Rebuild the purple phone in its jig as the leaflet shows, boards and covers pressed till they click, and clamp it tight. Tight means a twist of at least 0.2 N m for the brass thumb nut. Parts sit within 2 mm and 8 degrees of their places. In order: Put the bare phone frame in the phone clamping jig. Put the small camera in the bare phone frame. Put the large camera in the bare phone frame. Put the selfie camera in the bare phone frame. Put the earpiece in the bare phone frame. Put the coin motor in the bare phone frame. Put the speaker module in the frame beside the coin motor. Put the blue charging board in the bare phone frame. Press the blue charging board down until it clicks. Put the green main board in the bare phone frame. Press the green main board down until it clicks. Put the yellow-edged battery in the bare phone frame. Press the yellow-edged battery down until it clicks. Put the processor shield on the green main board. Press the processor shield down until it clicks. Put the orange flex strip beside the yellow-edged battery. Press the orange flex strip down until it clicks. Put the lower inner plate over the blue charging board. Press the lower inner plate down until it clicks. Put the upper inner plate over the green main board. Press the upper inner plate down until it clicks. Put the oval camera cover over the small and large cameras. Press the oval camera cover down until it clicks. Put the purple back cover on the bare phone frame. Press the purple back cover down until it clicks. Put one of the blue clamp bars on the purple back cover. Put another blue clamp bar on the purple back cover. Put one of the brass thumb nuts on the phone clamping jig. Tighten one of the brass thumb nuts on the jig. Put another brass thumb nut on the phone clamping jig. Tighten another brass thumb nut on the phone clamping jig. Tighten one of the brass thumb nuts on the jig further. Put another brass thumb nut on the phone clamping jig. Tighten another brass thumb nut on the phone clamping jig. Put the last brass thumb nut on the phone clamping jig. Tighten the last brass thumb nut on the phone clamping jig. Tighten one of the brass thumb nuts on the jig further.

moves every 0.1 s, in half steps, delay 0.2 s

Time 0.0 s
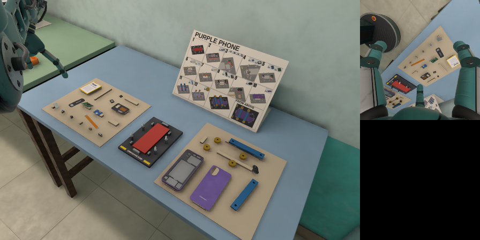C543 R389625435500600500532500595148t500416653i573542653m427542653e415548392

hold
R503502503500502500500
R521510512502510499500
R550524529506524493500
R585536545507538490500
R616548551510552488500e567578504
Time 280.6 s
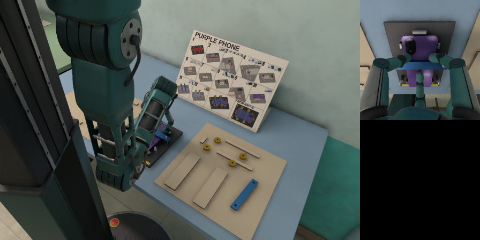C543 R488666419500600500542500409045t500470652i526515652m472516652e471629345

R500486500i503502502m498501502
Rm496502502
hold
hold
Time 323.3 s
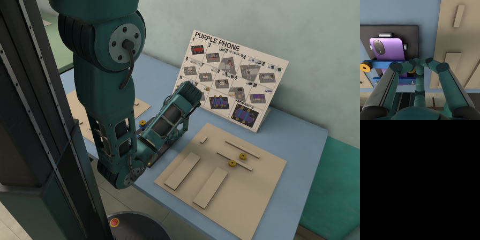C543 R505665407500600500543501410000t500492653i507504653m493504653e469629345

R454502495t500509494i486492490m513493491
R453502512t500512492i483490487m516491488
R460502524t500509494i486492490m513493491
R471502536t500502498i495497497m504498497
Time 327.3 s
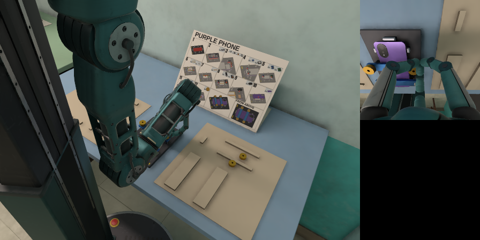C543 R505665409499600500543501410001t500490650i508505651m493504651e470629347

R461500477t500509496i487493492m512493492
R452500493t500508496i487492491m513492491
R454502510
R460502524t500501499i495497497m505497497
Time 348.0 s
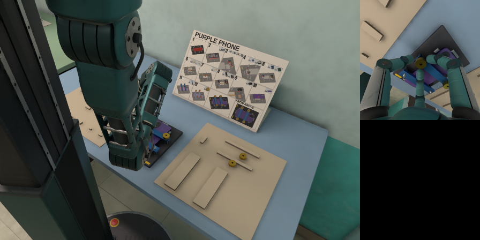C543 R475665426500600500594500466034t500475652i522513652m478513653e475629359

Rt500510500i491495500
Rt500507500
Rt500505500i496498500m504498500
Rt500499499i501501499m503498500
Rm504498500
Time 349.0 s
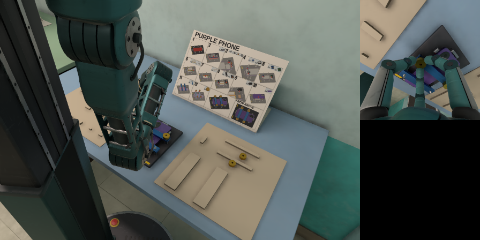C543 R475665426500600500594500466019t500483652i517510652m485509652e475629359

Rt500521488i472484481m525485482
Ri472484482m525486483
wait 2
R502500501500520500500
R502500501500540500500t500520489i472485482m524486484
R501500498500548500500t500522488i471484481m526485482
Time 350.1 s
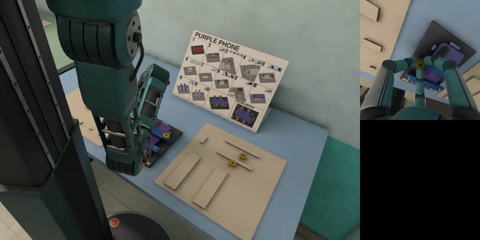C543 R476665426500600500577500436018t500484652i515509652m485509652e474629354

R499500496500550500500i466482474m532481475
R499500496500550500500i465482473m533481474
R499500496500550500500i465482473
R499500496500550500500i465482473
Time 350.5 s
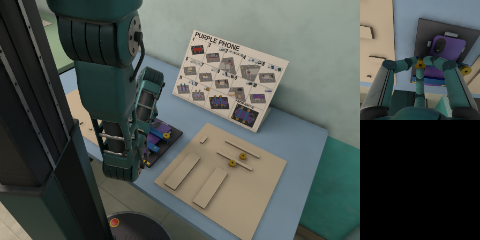C543 R476665426500600500550500413018t500484651i515509652m485509652e473629349

R497500497500546500500i465482473
R497498497500530500500i465482473m532481475
Rt499527483i465482473
Rt499527483i465483473m533481474
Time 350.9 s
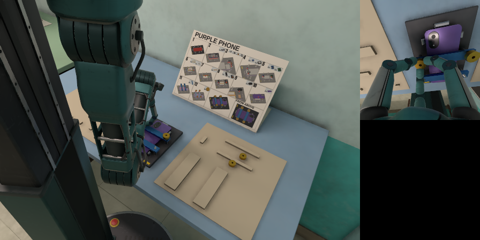C543 R476665426500600500520500402018t500484651i515509652m485509652e472629347

Rt499527483i465483473
R498500499500500500500i464483473m532481475
Rt499527483i464483473
Rt499527484i464483473
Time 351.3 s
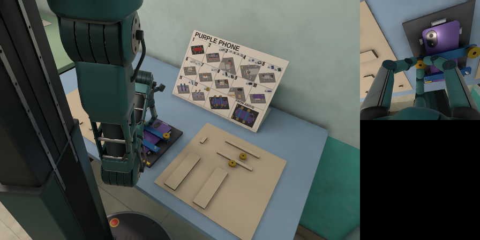C543 R476665426500600500518500402018t500484651i515509652m484509652e472629347

Rt499527484i464483473
R500500500500500500500t499527484i464483473
Rt499527484i464484473
Rt499527484i464484473
Rt499527484i464484473
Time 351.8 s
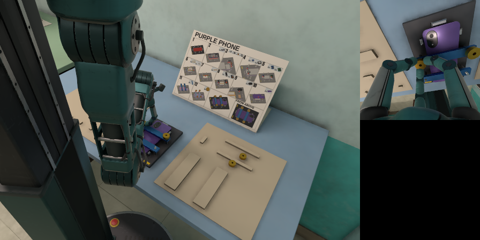C543 R476665426500600500519500402017t500484651i515509652m484509652e472629347

Rt499525484i466483475m531482476
Rt500513494i482492491m516490491
Rt500499500i499500500m501500500
Ri501500500m499500500
Rt500499500i501501500
Rt500499499i501501499m499501499
Rt500497499i502501499m498501499
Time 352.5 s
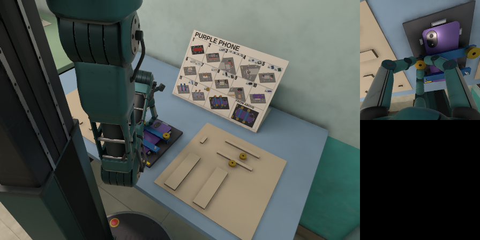C543 R476665426500600500518500402023t500482652i518510653m482510652e472629347

Rt500494500i504502500m496502500
Ri504503500
Ri503502500m498501501
hold
R498500499500484500500
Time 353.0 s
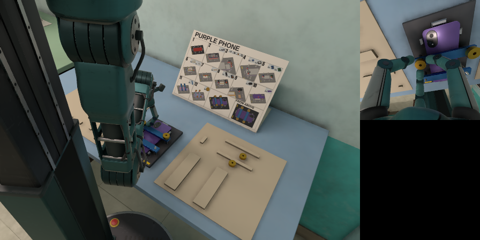C543 R476666426500600500518500402032t500476652i521512652m479512652e472629347

R499498498500456500500
R499498496500436500500t500499501
R501500498500428500500
R500500500500428500500
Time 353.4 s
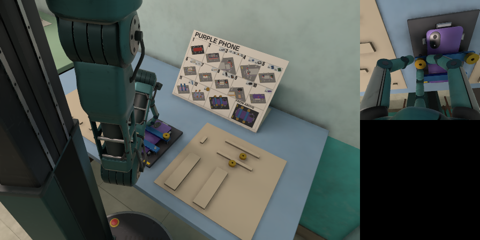C543 R476665426500600500544500410033t500476652i522513652m478512653e472629348

R501500502500428500500
R500500500499428502500
R500500500499428502500
R500500500500448500500
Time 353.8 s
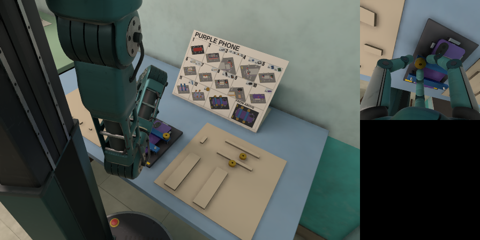C543 R475665426500600500583500444034t500475653i522513652m478512653e474629355

R502500501500476500500
R500500500
hold
Rt500501500m501500500
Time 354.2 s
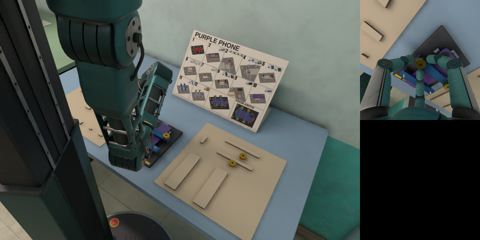C543 R476665426500600501594501466034t500475653i522513652m478512653e475629359

Rt500506500i496497501m504497500
Ri491495501
Rt500506500m505497500
Rt500506500m505497500
Rt500501500i500500499m505497500
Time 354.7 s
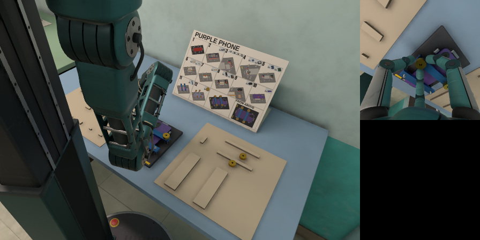C543 R475665426500600500594500465024t500480653i518510653m482511653e475629359

Rt500508496i487493493m509495495
Rt500518490i475486484m520488486
R500500500t500517491i476486486m519489488
Rt500515493i478487487m517490490
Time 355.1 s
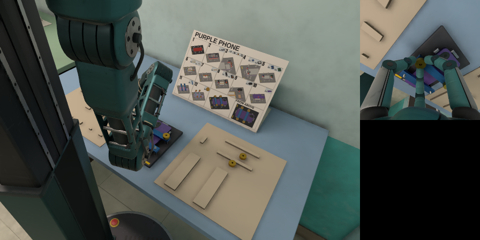C543 R475666426500600500594500465019t500483652i516509653m485509652e475629359

Rt500516491i476486485m519489488
Rt500519490i473484482m522488485
Rt500521488i470483479m525486483
Rt500522487i469482477m526485481
Ri468481477m527485481
Rt500522487m527485481
R502496501t500523487i467481476m528485480
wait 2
R502496501500520500500
R502496501500538500500
R501496498500548500500
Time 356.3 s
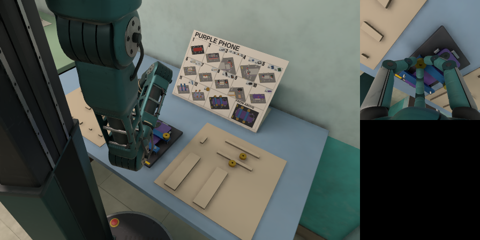C543 R475666426500600500592500461018t500483652i516509653m485509652e475629358

R501496498500550500500i469481477m528485480
R501496498500550500500
R501496498500548500500
R501496498500548500500m528485480
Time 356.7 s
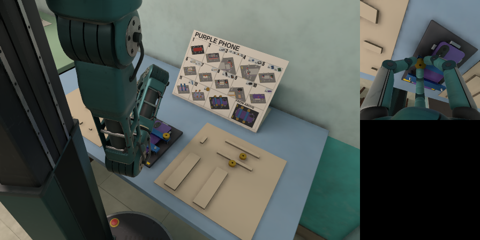C543 R476666426500600500571500429018t500483652i516509653m485509652e474629353

R501496496500550500500m528485480
R501496496500550500500m528485480
R501496496500548500500m528485480
R499496496500536500500i470482478m529485480
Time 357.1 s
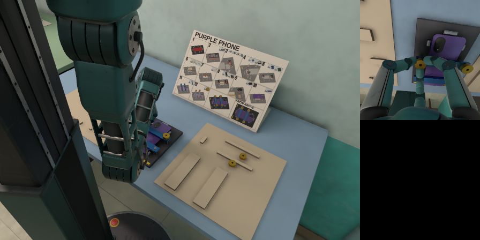C543 R476666426500600500546500411018t500483652i515509653m485509652e473629349

R497496495500524500500t500522487m529485479
R497496497500518500500i471483479m530485480
R497496497500518500500m529485480
R497496495500518500500m530485480
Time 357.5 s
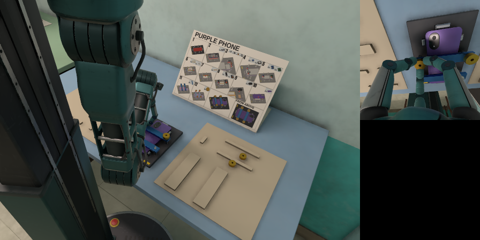C543 R476666426500600500528500404018t500484652i514508652m484509652e472629347

R495496496500516500500m530484479
R495496496500510500500m530484479
Rm530484479
Rm530484479
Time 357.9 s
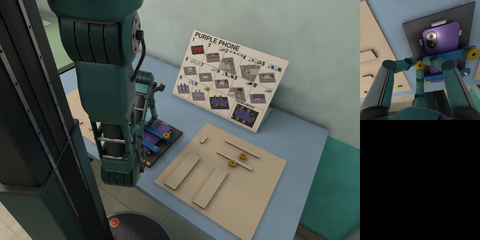C543 R476666426501600500518500402018t500484652i514508652m484510652e472629346

Rm530484479
R499500498500500500500i471484479m530484479
Rt500521488i471484479m530484479
Ri471484479m530484479
Ri471484479m530484479
R500500500500500500500i471484479m530484479
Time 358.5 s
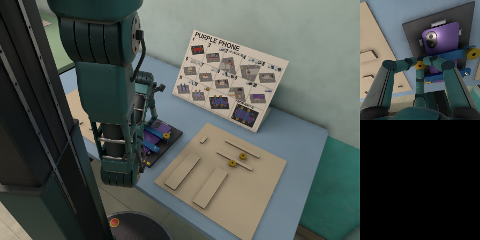C543 R476666426501600501519501402017t500484651i514508652m483510652e472629346

Ri471485479m530484479
Ri471485479m531484478
Ri471485479m531484478
Rt500520489i472486481m529485480
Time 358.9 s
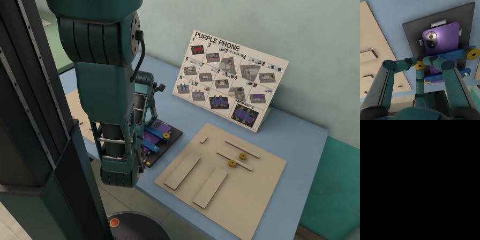C543 R476666426501600501519501402017t500484651i514508652m483510652e472629346

Rt500510495i486493492m515492492
Rt500499500i500500501m501500500
Ri501500500m499500500
Rt500499500i501501500m499501500
Rt500498499i502501499
Rt500497499i502501499m498501499
Rt500494500i507504499m496502499
Rt500495501m496502500
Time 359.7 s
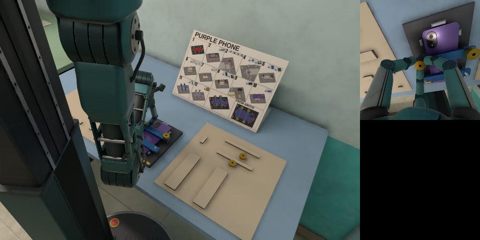C543 R476666426501600501519501402024t500480651i517510652m481511653e472629346

Ri504502500m499501500
hold
R499494498
R497486497499502502500
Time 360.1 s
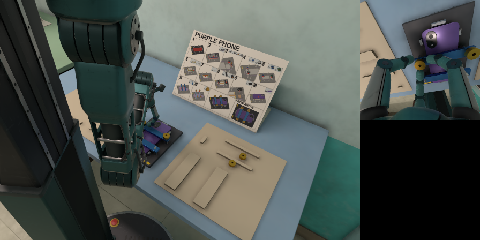C543 R476666426501600501519501402033t500476652i522513652m478513652e472629346

R497478497
R498472499
R500476500
R500490500498502499500
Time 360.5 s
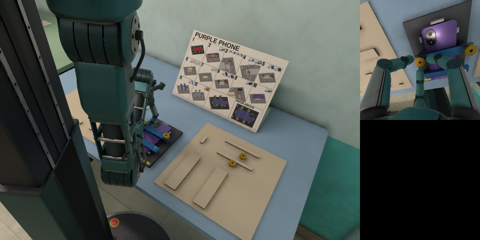C543 R476661426500600501518501402033t500476652i522513652m478513652e472629347

hold
hold
hold
hold
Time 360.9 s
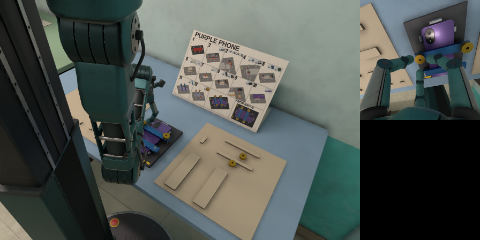C543 R476660426500600500517500401033t500476652i522513652m478513652e473629348

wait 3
R499506502500476500500
R499510502500452500500
R500514500500434500500
R500514500500428500500
R500514500499430502500
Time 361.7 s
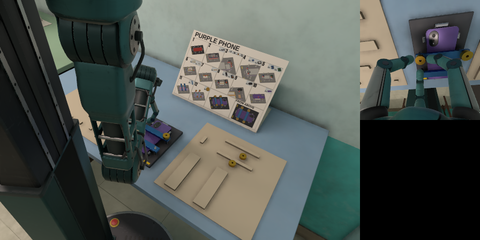C543 R476662426500600500544500410033t500476652i522513652m478513652e473629350

R500514500499438502500
R500512500500454500500
R500508500502472501500
hold
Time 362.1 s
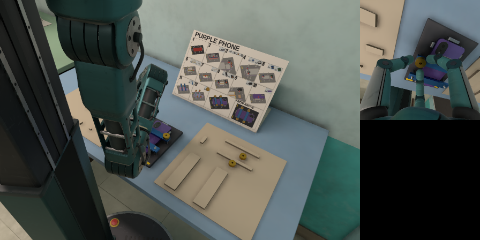C543 R475665426500600500579500438033t500476652i522513652m478513652e474629355

hold
R500500500498500499500
hold
R500500500500500500500
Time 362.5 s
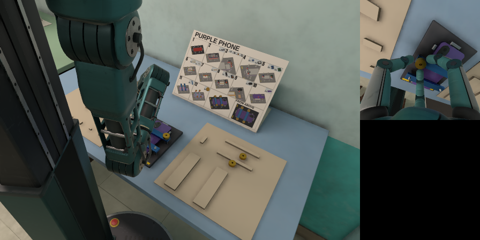C543 R475665426500600500582500442033t500476652i522513652m478513652e474629355

Rt500502500i499499500m502499500
Rt500507500i494496500m506496500
Rt500502499i497498499m503498499
Rt500512495i484491492m516491492
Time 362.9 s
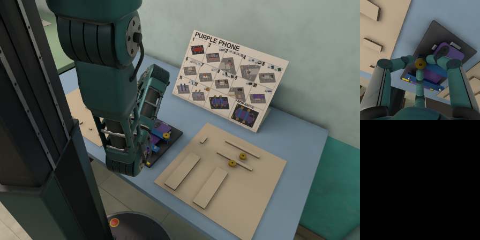C543 R475665426500600500582500442026t500480652i519511652m481511652e474629355

Rt500503500i501500500m502499500
Rt500499501i499499500m500500501
Rt500510495i484491491m515491492
R500500500t500523486i469482478m530483478
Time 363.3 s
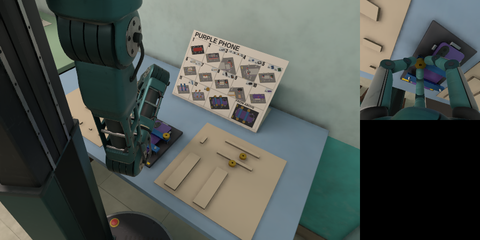C543 R475665426500600500582500442023t500481652i518511652m483510652e474629355

Rt500528481i463479470m535480470
Rt500527483i465480471
Ri466480472
Rt500525484
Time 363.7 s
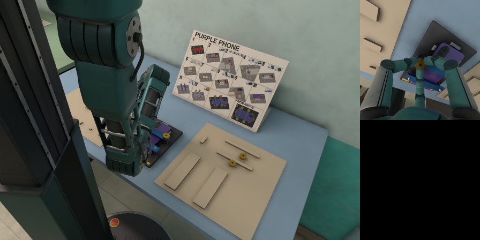C543 R476666426500600500582500442018t500484650i515509650m485509651e474629355

hold
R501498498500502500500
R501498498500518500500
R501498498500534500500
R499498498500542500500
R499498498500542500500
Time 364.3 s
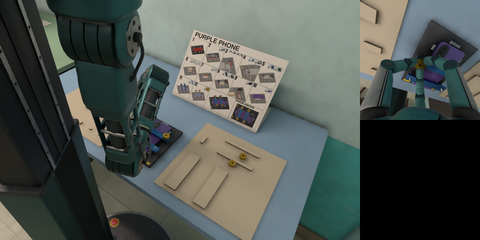C543 R476666426500600500575500433018t500484650i516509650m485509651e474629354

R498498499500534500500
R498498501502524501500
R499498504502518501500t500528483i467482473m532482473
R499498504500516500500
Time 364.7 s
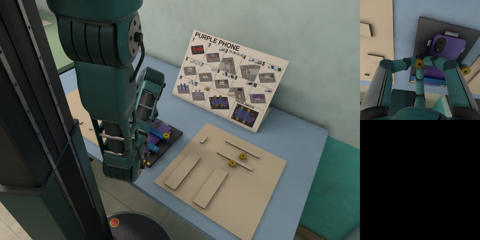C543 R476666425500600500557500418017t500482650i515509650m487508650e473629350

R499500502500498500500
hold
hold
hold
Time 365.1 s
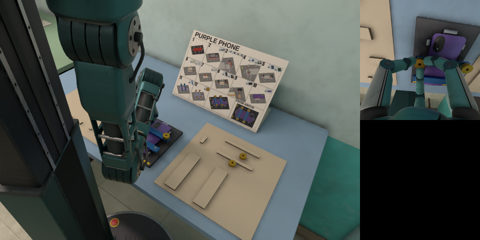C543 R476666425499600500556500417017t500482650i515509650m487508650e473629350

hold
Rt500522488i474485482m525485481
Rt500508497i490494495m509494495
Rt500499500i500500501m499500500
Rt500499500i501500500
Rt500498500i501501500m499501500
Ri500500499
hold
R499492502t500501499
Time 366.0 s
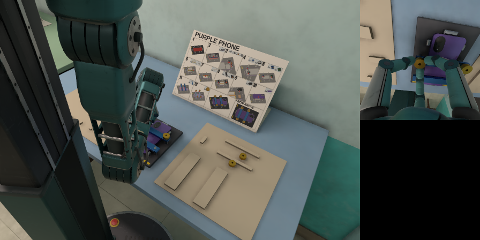C543 R476666426500600500556500417023t500479651i518510651m484509651e473629350

R499484504501500498500m501500499
R499476504
R499474502
R500482500t500498501i502501501m497502501
